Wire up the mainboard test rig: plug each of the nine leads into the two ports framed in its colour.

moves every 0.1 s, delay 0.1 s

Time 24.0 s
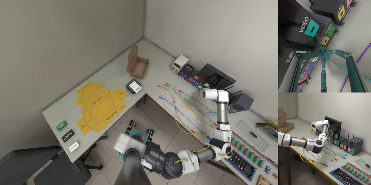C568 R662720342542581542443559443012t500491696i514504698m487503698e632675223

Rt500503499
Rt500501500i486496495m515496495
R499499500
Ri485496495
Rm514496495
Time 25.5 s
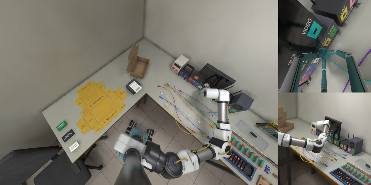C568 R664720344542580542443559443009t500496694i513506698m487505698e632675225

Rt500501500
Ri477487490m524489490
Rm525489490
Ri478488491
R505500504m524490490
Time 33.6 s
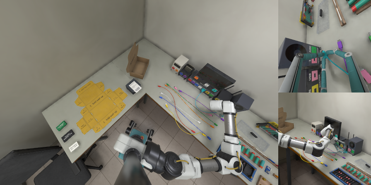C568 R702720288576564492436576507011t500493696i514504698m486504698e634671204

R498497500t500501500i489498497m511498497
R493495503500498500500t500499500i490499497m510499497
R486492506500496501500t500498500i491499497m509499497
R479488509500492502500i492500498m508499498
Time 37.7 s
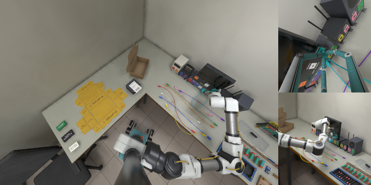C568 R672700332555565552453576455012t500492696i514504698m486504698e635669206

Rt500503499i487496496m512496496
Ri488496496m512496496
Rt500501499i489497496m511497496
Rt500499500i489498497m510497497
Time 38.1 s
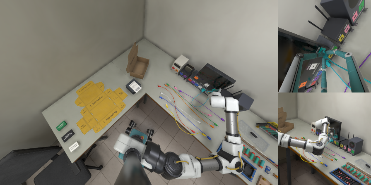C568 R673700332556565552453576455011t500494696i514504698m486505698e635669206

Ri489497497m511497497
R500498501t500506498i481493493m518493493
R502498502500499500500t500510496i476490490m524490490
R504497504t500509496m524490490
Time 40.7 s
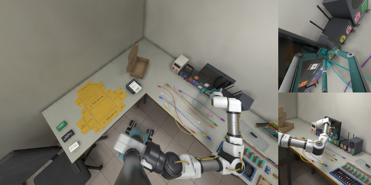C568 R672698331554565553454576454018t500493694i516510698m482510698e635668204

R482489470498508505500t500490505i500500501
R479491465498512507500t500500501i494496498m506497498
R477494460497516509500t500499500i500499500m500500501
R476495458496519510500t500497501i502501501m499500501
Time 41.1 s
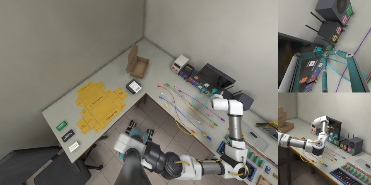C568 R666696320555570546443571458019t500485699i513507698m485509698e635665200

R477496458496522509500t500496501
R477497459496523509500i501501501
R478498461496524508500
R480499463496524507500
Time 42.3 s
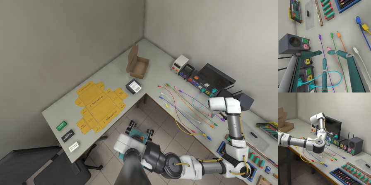C568 R664701283557582490419558512025t500481700i517509700m483509699e636662204

R536518490497525495500e501490516
R537519492497524494500e500494521
R538522494497523493500e499496524
R538524496497522492500e498496527
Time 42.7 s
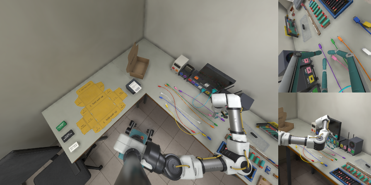C568 R676708279556578471429563532025t500481700i517509700m483509699e636659211

R536525497497519492500e498494529
R533524499497516492500e497494529
R529522501498513493500e496495528
R524519502499510494500e496497526
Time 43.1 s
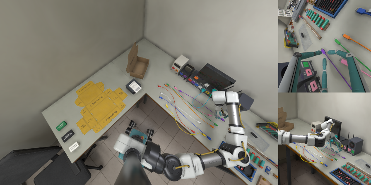C568 R688716278554572457442570543025t500481700i517509700m483509699e635657220

R519516502499507496500e496500521
R515513502500504497500
R509508501
hold
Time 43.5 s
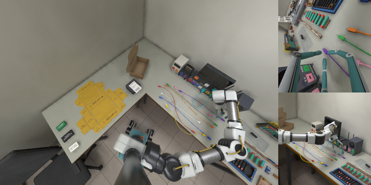C568 R694721278554569453448572546025t500481700i517509700m483509699e634657225

hold
R499499500500500500500
hold
hold
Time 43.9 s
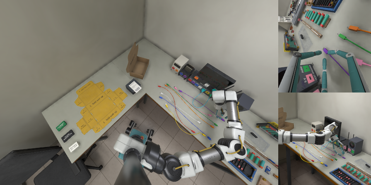C568 R694722278554569453448572546025t500481700i517509700m483509699e634657226

R499498498
R503500493500502500500
R508502488500504500500
R510507486500506500500
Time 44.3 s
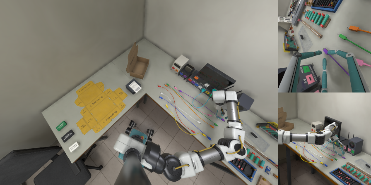C568 R695722276553570452449572547025t500481700i517509700m483509699e634657225

R508510488500505500500
R505512492500504500500
R502512495
R500508498
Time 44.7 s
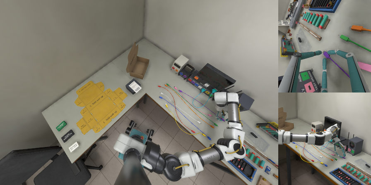C568 R698726273550570449451572549025t500481700i517509700m483509699e634659225

R499504499t500503500i497498500m502499500
R498502499t500505500i495498500m504499500
Rt500505500i495499500
R499501499t500503500m504500501
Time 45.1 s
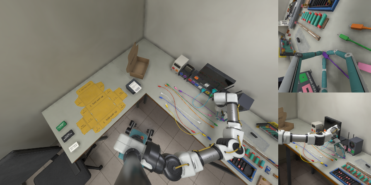C568 R698728273550570449451572549016t500486700i513505699m486506699e634659226

Rt500504498i494499498m505499499
Rt500508497i488495496m511496496
Rt500509496i485494494m514495494
R499498499i486495495m513496495
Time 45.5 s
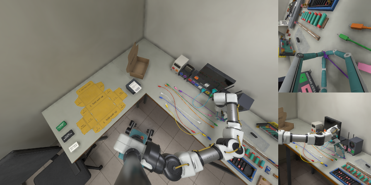C568 R698728273550570449451572549007t500494696i511503698m488503698e634659226

R498495499t500498501i491499498m508500498
R498492500t500498501i490499497m509499497
R498490500t500499500i489498496m510498497
R499487500i490498496m509499497
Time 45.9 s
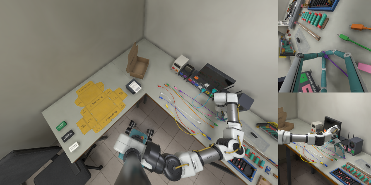C568 R698727273550570449451572549008t500493697i511503698m487503698e634659225

R499485499
R499482499t500502499i488497496m512497496
R498481499t500504499i485496495m514496495
R498485500t500504499i485495495m515495495
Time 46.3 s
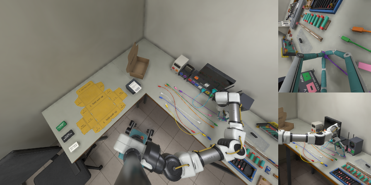C568 R698722273550570449451572549007t500495696i511502698m487503698e634657225

hold
R499496499t500502499i486497495m515496495
Rt500501500i487498496m513498496
Rt500500501i488498496m512498496
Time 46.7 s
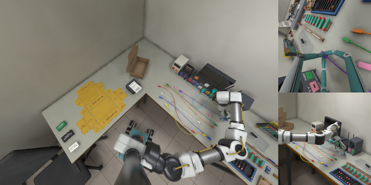C568 R698720273550570449451572549006t500495696i511502698m487503698e634656225

Ri489499496m511499496
Rt500499500i490499497m510499497
R498497499t500498500i492501498m508500498
R494493497t500497500i493501498m507501498
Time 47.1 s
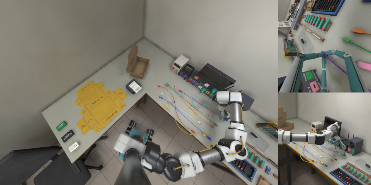C568 R698720273550570449451572549008t500494696i511502698m487503698e634656225

R489487495t500499501i492500498m508500498
R483481491t500502499i489497496m511497496
R478478489t500506498i485495494m515494495e503489486
R478481487t500504498i486496495m514495495e502488483
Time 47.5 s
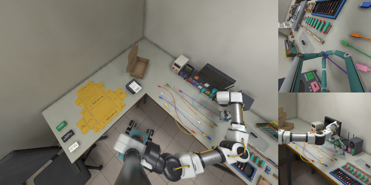C568 R693715271551570449451572549007t500495696i511502698m487503698e635654220

R484488490
R491494494500500500500t500501500m513497496
hold
hold
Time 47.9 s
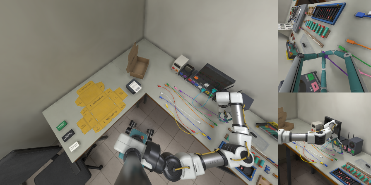C568 R690714269551570449451572549007t500495696i511502698m487503698e635653218

Ri488497496m513498496
R498498499t500500499i489498497m511498497
R490497493t500499500i489499497m511499497
R479495485
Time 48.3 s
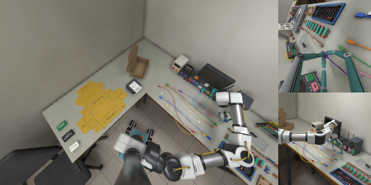C568 R689713269551570449451572549007t500494696i511502698m487503698e635653217

R470494478500499500500t500502499i487497495m513496495e502495475
R465493474t500503499i486496495m514496495e502487473
R460494471t500503499m514496495e501480471
R455496468499499500500i485496495m515496495e500475471
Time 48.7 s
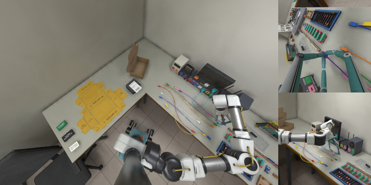C568 R679712261552569450451572549006t500495695i511502698m487503698e636649208

R452497468e499475473
R451498469e498477478
R453499474500500501500i486497495m514496495
R457499477
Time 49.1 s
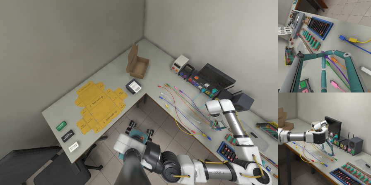C568 R664711252553569451450572548006t500495695i511501698m487503698e635641200

R462499481
R466499484499500501500t500501500m514497496
R471498487e497484497
R476498489i486498496e498487497
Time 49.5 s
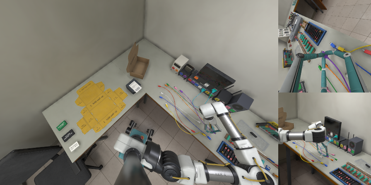C568 R653712246553569451449572547007t500495696i511501698m487503698e635638198

R483498492i487498496m513497496e498489499
R490499495i488499496m512498496
Rt500500501i489499496m511499496
hold
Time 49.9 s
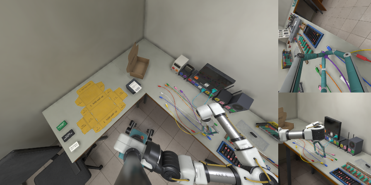C568 R649711244553569450449572547007t500495696i511502698m487503698e634634198

Rt500499500i490499497m510499497
Rt500498500i491500498m509499498
Ri492501498m508500498
Ri491499498m508499498
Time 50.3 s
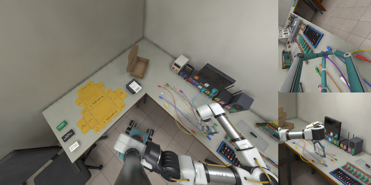C568 R649711244552569450449572547008t500493697i511503698m487504698e634634198

Rt500501500i489497497m511497497
Rt500502499i488497496m512497496
hold
Ri490498496m511498496
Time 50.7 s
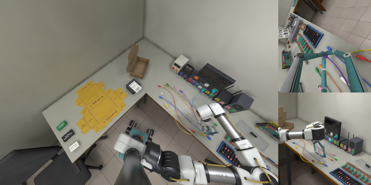C568 R649711244552569450449572547007t500495696i511502698m487504698e634634198

R497498502501499500500t500500501m510498497
R495496508501498501500
R492494515501496502500t500501500i489498497m511497497
R489493522501495503500t500500499i491499497m510498497
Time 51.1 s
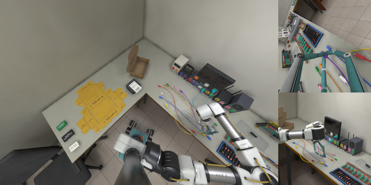C568 R648711246552570452448571547007t500494697i511502698m487504698e634634200

R487491527501493504500t500498500i492500498m508499498
R484490531501491505500i493500498m507500498
R482488536502488506500t500500501i490499497m510498497
R480487540503485507500t500502499i489498496m512497496
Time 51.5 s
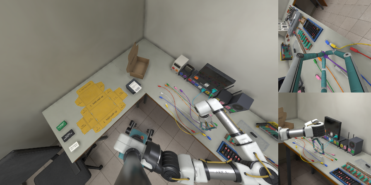C568 R644708257553574458440568542009t500493697i511502698m487504699e634630207

R479487544503482507500t500503499i488498496
R478487546503480508500t500501500i490499497m510498497e495486520
R478488546503478508500e495486517
R478489545504477507500
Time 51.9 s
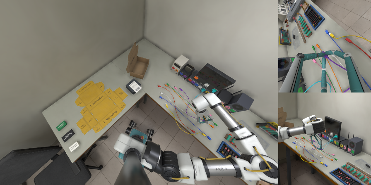C568 R637705272554579472426561530008t500494697i511502698m487504699e632625214

R479491544504477506500t500499500i492500498m508499497
R480493543504477505500t500498500i493500498m507499498
R480495543503476504500i493501498m507500498
R481496542503476502500i492500497m509499497
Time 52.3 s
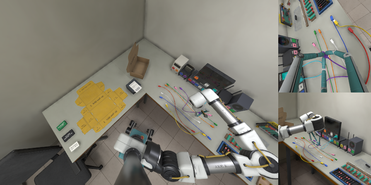C568 R631704288554584489417555511009t500492697i511502698m487504698e631623219

R481497541504476501500t500503499i488498496m512497496
R481499540504476500500t500505498i486496495m514495495
R486500530503482500500t500506498i485495494m515494494e498498507
Rt500503499i485496495
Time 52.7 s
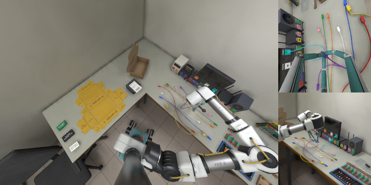C568 R626703303554584506417554491006t500495696i511501698m487504698e630621223

R496499506i486497495m514496495
Rt500501500
Ri487498496m513497496
Rt500501500
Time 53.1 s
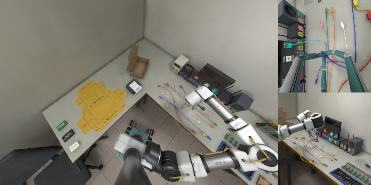C568 R625704304554584509417554488007t500495696i511501698m487504698e630621224

R497499505500497500500t500501500i488499497m512498497
R495500514501492499500t500500499i489499497m511498497
R492502521501488499500t500499500m510498497
R491503525502486498500i490500497
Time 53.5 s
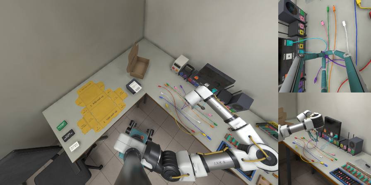C568 R624704308553584513418555483007t500494696i511502698m487504698e629621225

R491504531502484497500t500501500i489498496m511497496
R490507538503481496500i488498496m512496496
R492511545504478495500e497504516
R495516549504477494500m512497496
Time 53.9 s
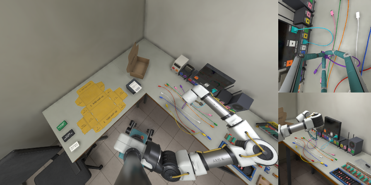C568 R622706321553581526425559469007t500495696i511501698m487504698e628621230

R501519550504478493500i489498496
R507521549504480493500m511498496
R512521546504482493500
R515519543503485494500i489499497e500512515
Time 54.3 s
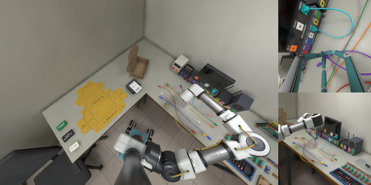C568 R623713338551576541439565455007t500495696i511501698m487504698e627625236

R518516539503489495500
R519512536m512497496
R519510532i488498496
R519508528
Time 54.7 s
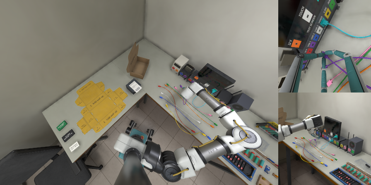C568 R630718351550573547446568451007t500495696i511501698m487504698e626628242

R518506525
R517504521e496506512
R514503517
R511503514m511498497
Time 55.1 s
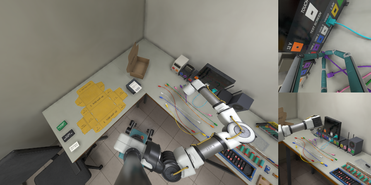C568 R636720359550573547446569451007t500495696i511501698m487504698e625630247

R508502509
R504500505i489499497
hold
hold
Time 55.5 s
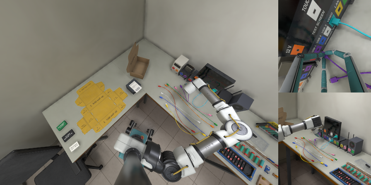C568 R638721361550573547446569451007t500495696i511501698m487504698e624631248

hold
R502496502t500500501i490499497m510497497
R505494504
R507494506t500499500
R506496506i492500498m508499498
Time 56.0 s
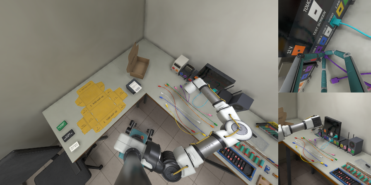C568 R639720362550573547446569451007t500495697i511501698m487504698e624631248

R505497506t500498500i493501498m507500498
R504498505m508499498
Rt500501500i490499497m510497497
Rt500503499i487497496m512495496
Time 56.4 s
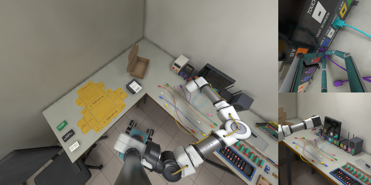C568 R641720364550573547446569451009t500493697i511503698m487505698e624632249

Rt500504499i486496495m513494495
Rt500502499i487497495m512495495
Rt500499500i489498496m511496496
R499499499
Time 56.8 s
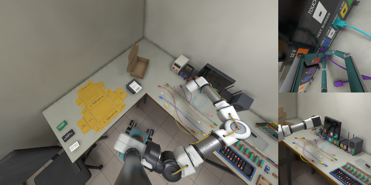C568 R642720364550573547446569451007t500494696i511502698m487505698e624632249

Rt500500501
Rt500501500
R499498500
hold
Rt500499500
R501499502i490499497
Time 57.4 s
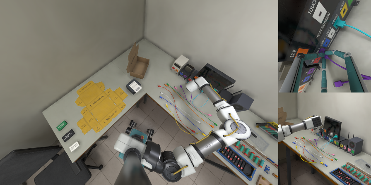C568 R642720364550573547446569451007t500495696i511502698m487505698e624632249

R502499503501501499500i489498497
R503500504t500502499i488497496m512496496
R504500505502501498500t500503499i486496495m513494495
R505500506502501498500t500503499i485496495m514493495
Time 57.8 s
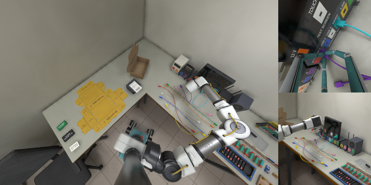C568 R642720365550572547446569452007t500495696i511502698m488506698e624632250

R506500506502502498500
R507500507
R508500508502502498500m513493496
R509500508
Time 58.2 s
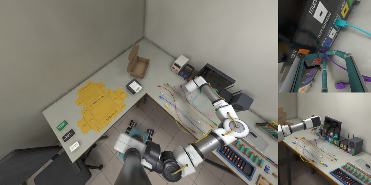C568 R643720366552571548446571454006t500497695i512505698m489506698e624633252

R509500508502501498500
Rt500501500i483491494m513490495
Rm514491495
hold
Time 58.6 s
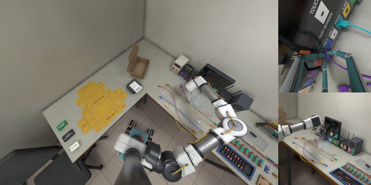C568 R645720368553570548447572455006t500498695i512506698m489508697e624633253

hold
Ri484492495
R500500500500500500500
hold
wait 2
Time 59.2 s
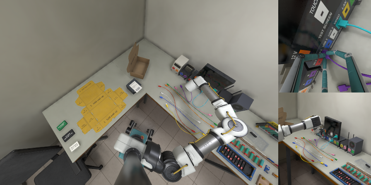C568 R644720367553570548446571455006t500498695i512504698m489506697e624633252

R501499502
Ri491497498m508496498
R501499501t500501500i499500500m501500500
Rt500499500i501500500m499500500
R501500499t500498500i501500500m499500500
Rt500497500i501500500m498500500
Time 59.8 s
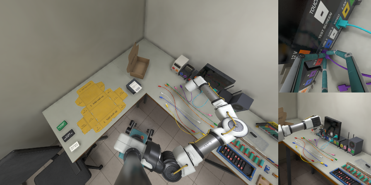C568 R644720367553570548446571455009t500497695i514505698m487508698e623633252

R499500498t500497500i502501500m498501500
R497497496i501501500m498501500
R493492494m499501500
R488487490499498500500t500499500
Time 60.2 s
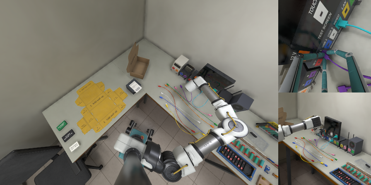C568 R644720366553570548447572455014t500494695i515506698m485508698e623633251

R483485486497494501500t500497501
R480487483494489502500t500492503i500502501m500500501
R479490482492483503500t500491503i501502501
R480492483491479504500t500493502i501502500m500501501
